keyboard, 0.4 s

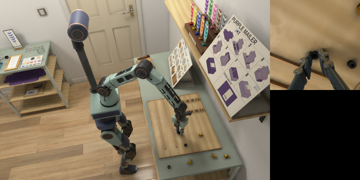R 162 1371 806, 1 100 -1, 73 -1 -68, 19. Base. Camera 1399, -9 73 67, 99 12 0

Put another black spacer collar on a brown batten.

> a21 r51 w65 q28 x11
